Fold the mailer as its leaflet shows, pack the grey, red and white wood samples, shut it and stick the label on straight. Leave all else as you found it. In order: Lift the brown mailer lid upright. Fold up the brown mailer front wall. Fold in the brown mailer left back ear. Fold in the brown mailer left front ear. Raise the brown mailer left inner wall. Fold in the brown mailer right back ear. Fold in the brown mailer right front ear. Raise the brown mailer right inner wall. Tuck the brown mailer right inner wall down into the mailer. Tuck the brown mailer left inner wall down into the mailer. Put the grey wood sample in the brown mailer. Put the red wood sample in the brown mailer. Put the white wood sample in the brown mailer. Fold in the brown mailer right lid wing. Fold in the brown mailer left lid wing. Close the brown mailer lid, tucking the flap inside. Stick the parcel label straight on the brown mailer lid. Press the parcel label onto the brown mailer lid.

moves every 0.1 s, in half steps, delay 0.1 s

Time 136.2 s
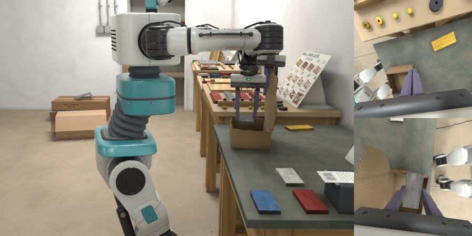C514 R566584604499600499401499512054e563506530 L596568646492599485599506488002e528506672

R511530542
R508538520
R508564508
R508586506
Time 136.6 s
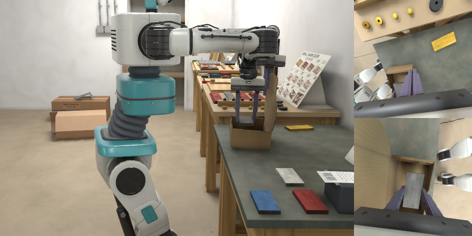C514 R568594610500600500401500512054e562511537 L596568646492599485599506488002e528506672

R504584504
R502566502500500498513
R500538500
R500516500
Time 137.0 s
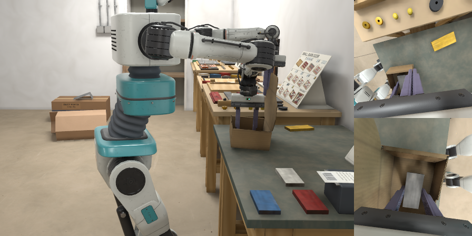C514 R569608610500600499401500512054e561519539 L596568646492599485599506488002e528506672

hold
hold
hold
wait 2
R500454500
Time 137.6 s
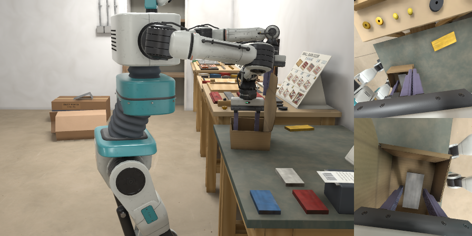C514 R569609610500600500401500512067e561519539 L596568646492599485599506488002e528506672

R500410498
R500392496500498500500
R498402488500492502540
R495432466500480502540
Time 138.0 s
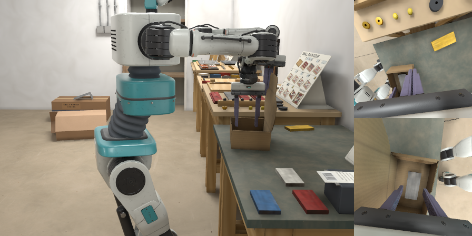C514 R568586608500600500400500508067e563508535 L596568646492599485599506488002e528506672

R491468444500470500540
R487490434500464500540
R487496434498462500540
R489500436498464502525
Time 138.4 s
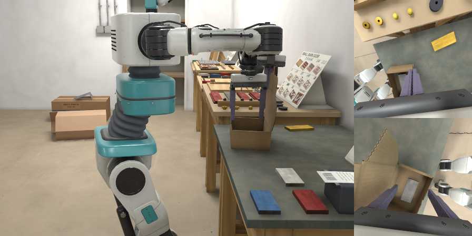C514 R565583594501600500402501481127e563505521 L596568646492599485599506488002e528506672

R489500436498464502500
R487500434498464500500
R487500434500464500500
R490500432500464502500
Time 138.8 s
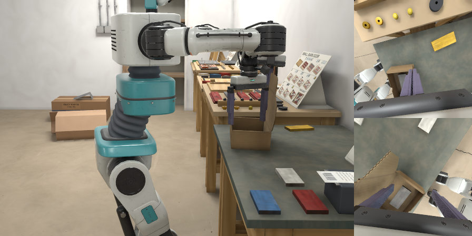C514 R563583580501600501411501454128e560505507 L596568646492599485599506488002e528506672

R492502428498462502500
R496502420498462500500e470492425
R502502412498464500500
R510502404500468500500
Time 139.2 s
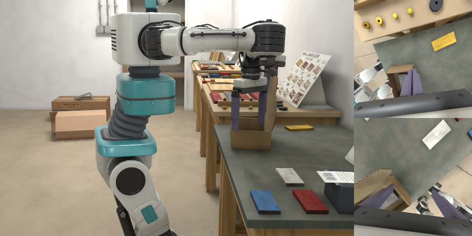C514 R562583565501600500425501434128e553504491 L596568646492599485599506488002e528506672

R516504398498472500500
R520504396498474500500
R522504395498474502500
R522504395498474502500
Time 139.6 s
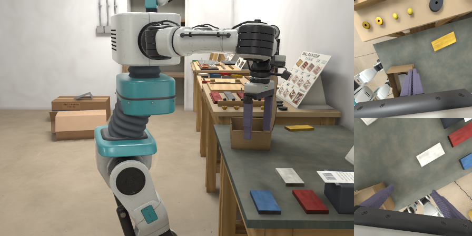C514 R567584539500600500442500418128e539506472 L596568646492599485599506488002e528506672

R522504397498474500500
R522502397500474500500
R522502397500474500500
R524504395498474500500
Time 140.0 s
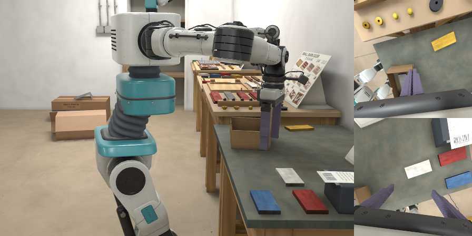C514 R571585519500600501457501410128e524507461 L596568646492599485599506488002e528506672

R524504395498474498500
R522504397498474498500
R522504397498474500500
R524504397498474500500
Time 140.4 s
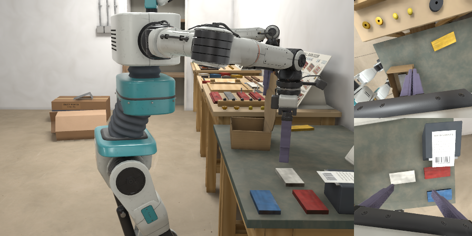C514 R576586494500600501478501403128e513508455 L596568646492599485599506488002e528506672

R524504395498474500500
R522504397498474500500
R520504404498476500500
R513502440498486498500
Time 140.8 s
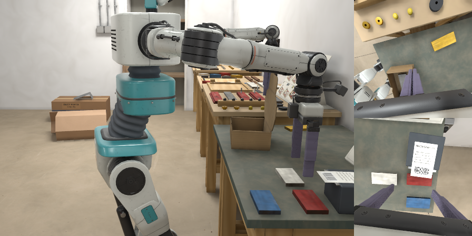C514 R580587474500600501494501400128e509508454 L596568646492599485599506488002e528506672

R506500480
hold
hold
R500500502500500500500
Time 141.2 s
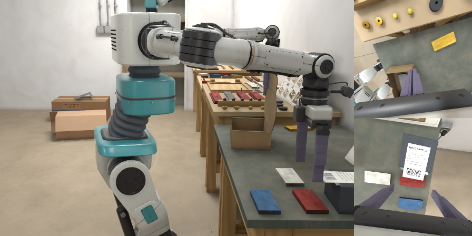C514 R581587472500600500496500400128e508508454 L596568646492599485599506488002e528506672

hold
R504520502500498500500
R510554502
R512576502500498502500
R512576502500498500500
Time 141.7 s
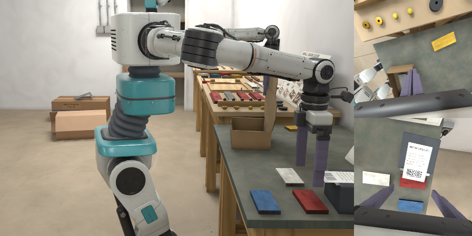C514 R582596472500600500497500400128e512509455 L596568646492599485599506488002e528506672

R508564502500498500500
R504552502
R502536500500500498460
R500520500500500498460
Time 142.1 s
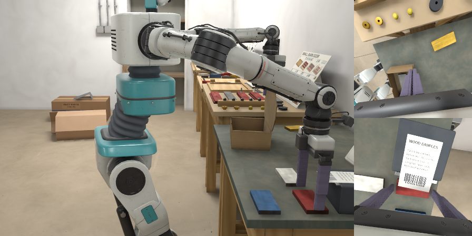C514 R584608472500600500498500400128e517511457 L596568646492599485599506488002e528506672

R500508500500500500460
R500500500500500500460
R500500500500500500490
R500500500500500500490
R500500500500500500490
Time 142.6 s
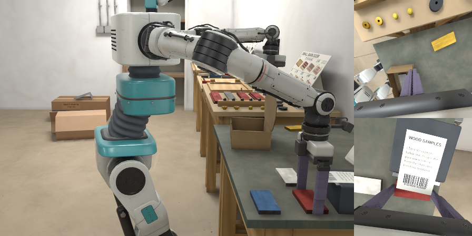C514 R584609472500600500498500400119e517511457 L596568646492599485599506488002e528506672

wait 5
R496478502
R488454506
R464436521
R443432539
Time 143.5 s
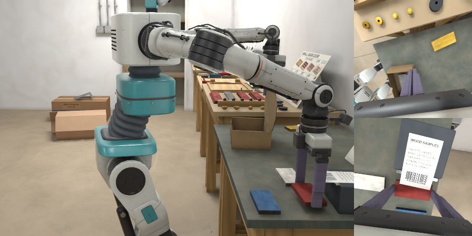C514 R580601474500600500498500400119e511509455 L596568646492599485599506488002e528506672

R447438565500506500500
R464448587500510502500
R474458601500510502500
R480464604502508502500
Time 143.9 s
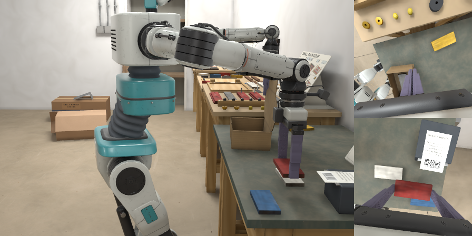C514 R570588495501600499491499400119e508508453 L596568646492599485599506488002e528506672

R482472606502508502500
R482480608
R482490610
R483496612502500500500e573496534
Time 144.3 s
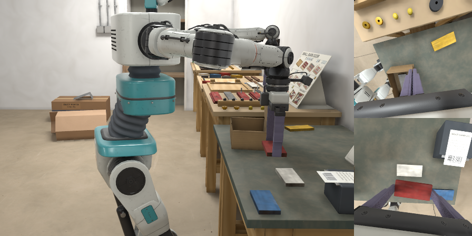C514 R567584515500600499489499401119e520509458 L596568646492599485599506488002e528506672

R483498612e577492544
R484498610
R482500610
R484500610
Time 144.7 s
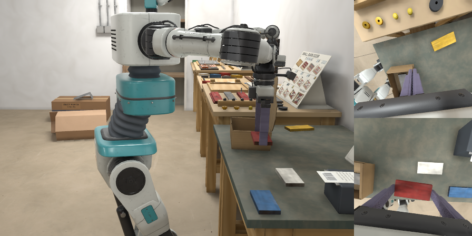C514 R564584540500600500488500401119e537508470 L596568646492599485599506488002e528506672

R486500610
R490500610e570502590
R499498612e564496599
R507498612
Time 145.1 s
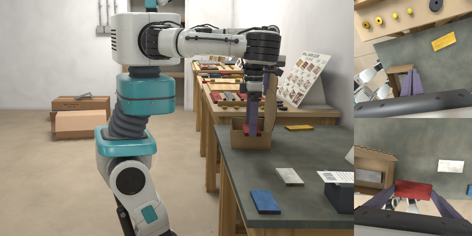C514 R562584564500600499488499401119e553509490 L596568646492599485599506488002e528506672

R513500612
R515500612
R515500612
R514502610
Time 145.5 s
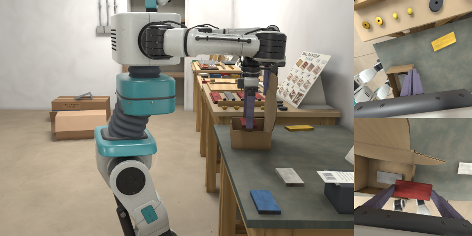C514 R565584591499600499488499401119e562510514 L596568646492599485599506488002e528506672

R516508608
R516514600
R511522566
R509536530
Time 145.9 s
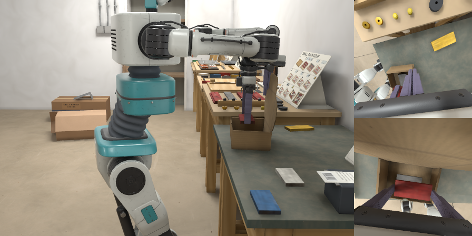C514 R567587609499600499488499401119e563512534 L596568646492599485599506488002e528506672

R506564512
R504586508
R502578504
R502552500500500500510
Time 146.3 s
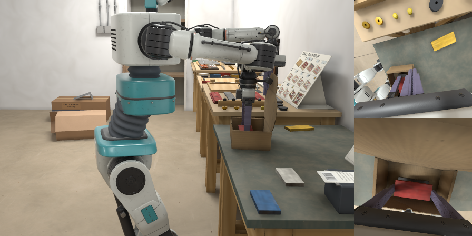C514 R568602611500600500488500401119e561520537 L596568646492599485599506488002e528506672

R500526500
R500510500
hold
hold
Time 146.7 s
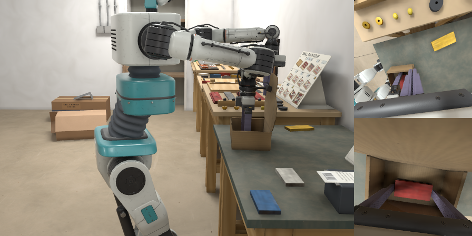C514 R568606610500600500488500401128e561522538 L596568646492599485599506488002e528506672

hold
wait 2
R500452500
R500406498500502500460
R498398492500506498460
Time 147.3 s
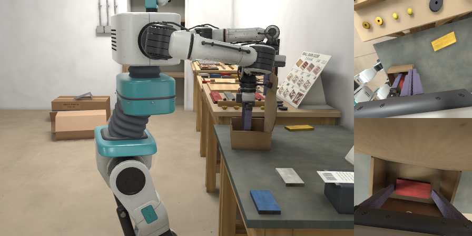C514 R568593610500600500487500401128e562517536 L596568646492599485599506488002e528506672

R496420478500510500460
R493450456500522502460
R491478434500534502477
R486494424500538500500
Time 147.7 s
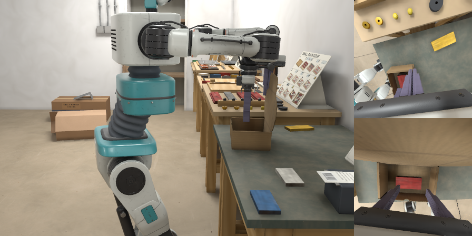C514 R566584599500600501468501405088e563511526 L596568646492599485599506488002e528506672

R486498424498538500500
R486500424498538502500
R486500424500538502500e486492426
R488500422500540500500
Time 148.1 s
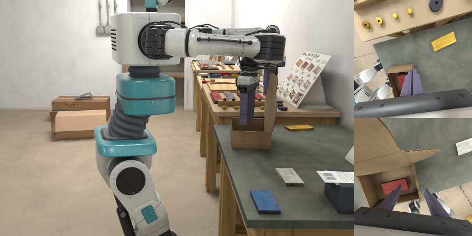C514 R564583585500600501446501416075e561510509 L596568646492599485599506488002e528506672

R490500422498540500500
R496502420498538502500
R504502416498538502500
R516502412500538502500
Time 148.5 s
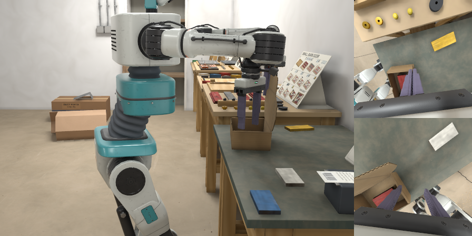C514 R563583565500600500421500439075e554510492 L596568646492599485599506488002e528506672

R526504407500538500500
R534506403498538500500
R538506401498538500500
R540508401498538500500
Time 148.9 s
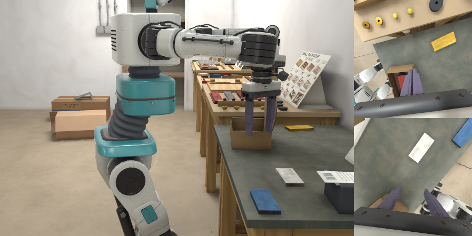C514 R569584546500600500408500461075e543510476 L596568646492599485599506488002e528506672

R540508401500538500500e449490449
R542506401500538500500
R540506403498538500500
R536506409498536500500
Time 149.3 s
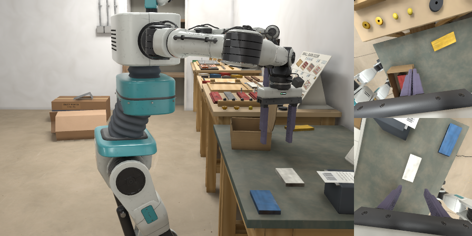C514 R578586524500600501401500489075e532509466 L596568646492599485599506488002e528506672

R532504421500530500500
R519502454500518500500
hold
R500500500
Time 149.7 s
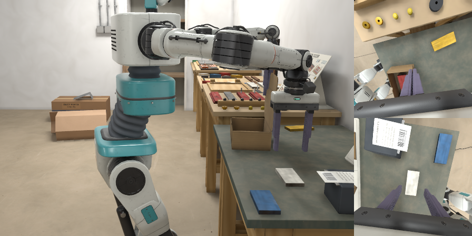C514 R582587513500600501400500504075e528509463 L596568646492599485599506488002e528506672

hold
hold
hold
R502534502
R504566502498498500500
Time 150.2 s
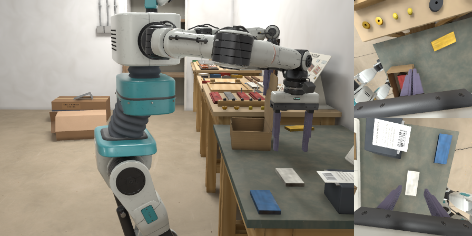C514 R582587514500600501400500504075e528510463 L596568646492599485599506488002e528506672

R504578500
R504574500500498498500
R502562500500498498500
R500546502500498498460
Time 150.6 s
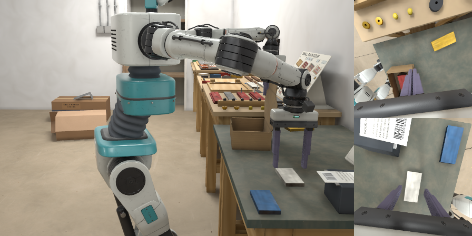C514 R583604514500600500400500503075e531514465 L596568646492599485599506488002e528506672

R500528502500500500460
R500512500500500500460
hold
R500500500500500500460
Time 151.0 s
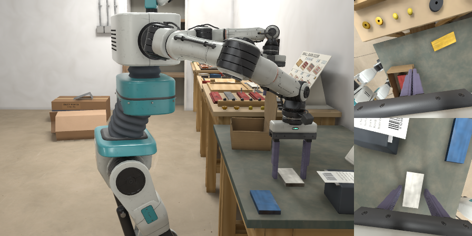C514 R583609514500600499400500502054e532515466 L596568646492599485599506488002e528506672

R500500500500500500490
R500500500500500500490
R500500500500500500490
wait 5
R498454504
R492412516500502500500
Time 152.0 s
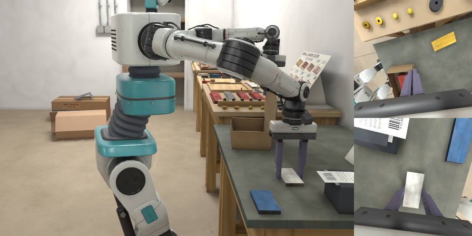C514 R583605514500600499400500502054e531514465 L596568646492599485599506488002e528506672

R475418547500504500500e502478500
R458448575500504500500e518482512
R450466591500504500500
R448472595500506502500
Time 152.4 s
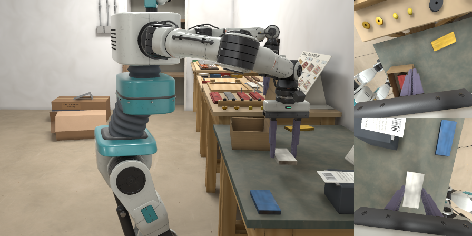C514 R577593526501600499400501504054e534511467 L596568646492599485599506488002e528506672

R448474597500506502500
R448476597502506502500
R450476597502506500500
R454478599500506500500
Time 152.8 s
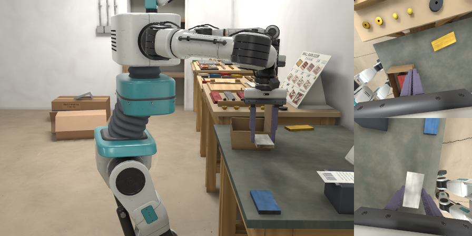C514 R565587547500600499400501509054e545511478 L596568646492599485599506488002e528506672

R470482603
R488488608502502502500e556496593
R504494610502502502500
R514498610
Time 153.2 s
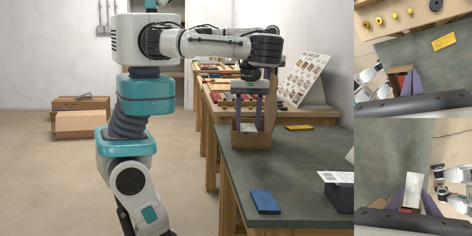C514 R560584570500600499401500511054e557510499 L596568646492599485599506488002e528506672

R518500610
R520500610
R521500612
R520504606
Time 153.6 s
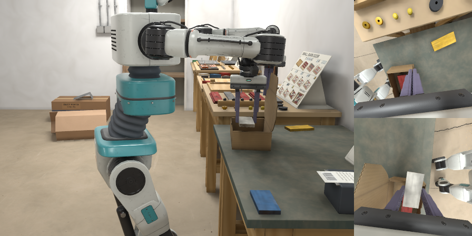C514 R564584594499600499401499512054e563512523 L596568646492599485599506488002e528506672

R518514580502500498500
R513528548
R511548526
R510564514
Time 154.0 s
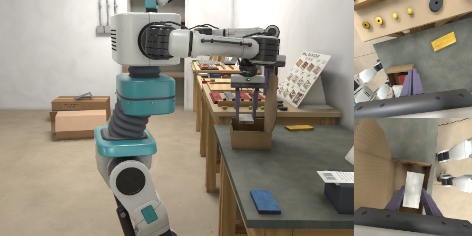C514 R567588609500600499401500512054e562515535 L596568646492599485599506488002e528506672

R508570506
R504564502500500500513
R502540502
R502516500
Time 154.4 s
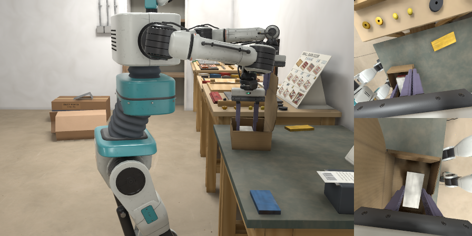C514 R569602610499600499401500512054e561522538 L596568646492599485599506488002e528506672

R500504500
hold
hold
hold
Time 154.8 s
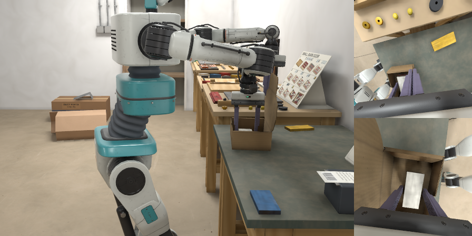C514 R569603610500600499401500512067e561522537 L596568646492599485599506488002e528506672

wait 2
R500454500
R500408500500500500489
R500388496
R498392490500500500500
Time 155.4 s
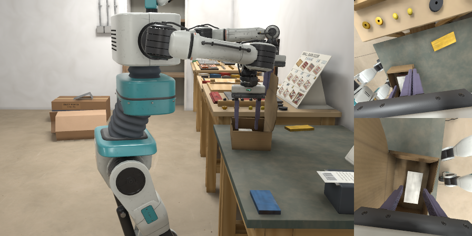C514 R569590610500600500401500512067e562514536 L596568646492599485599506488002e528506672

R496394482
R493396476
R493396474
R493396474
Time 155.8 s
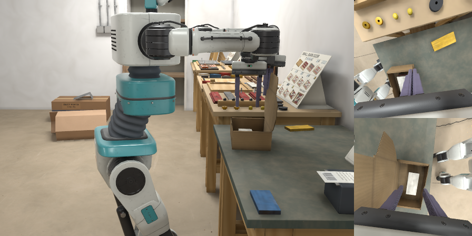C514 R567564606500600500401500512056e563502531 L596568646492599485599506488002e528506672

R493396474
R497398474e492440484
R515406476e486426484
R536420479e486438490
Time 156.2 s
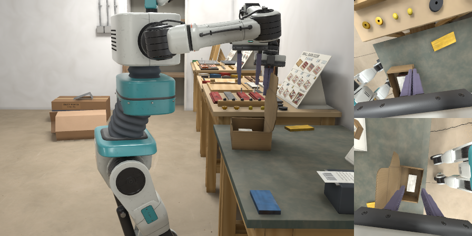C514 R567544601500600500401500512056e561489527 L596568646492599485599506488002e528506672

R550450487e490464500 L494502502500500494500
R558478495e492474508 L488504502498500488500
R578492498e494484518 L490504504
R590504500 L494504502
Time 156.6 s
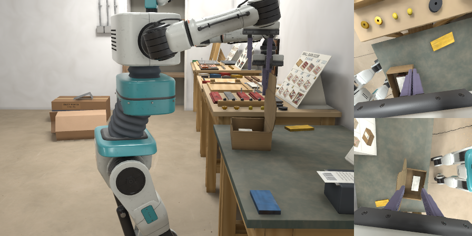C514 R578534598500600500401500512056e559483528 L595568646499599484599499488002e524507680

R562544499
R522578500500500498460
R502570500500500498460
R500542500500500498460
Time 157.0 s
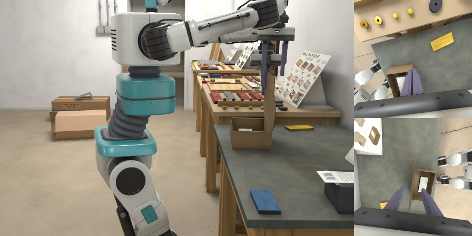C514 R589546598500600499401500512044e561489529 L595568647498599484599500488002e524507680

R500520502500500498460
R502510500500500500478
R500508500
R500508500500500498500
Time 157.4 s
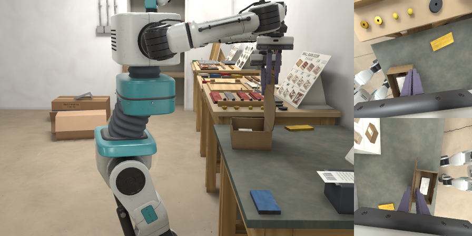C514 R589549598500600499401500512003e561490529 L595568647499599484599500488002e524507680

R496508502500500484500
R492508502497500470500
R490508502495500464500
R490508502495500462500
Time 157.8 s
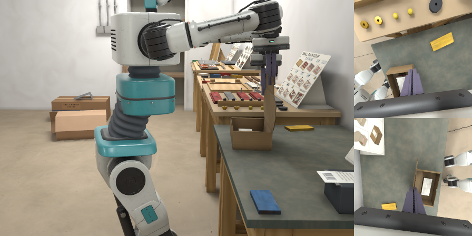C514 R588549598516599498402516511002e560487526 L594568647499599485599499488002e524507680

R492510502495500462500
R492510502495500464500 L500504500500500502500
R492510502495502464500
R492510502495502464500
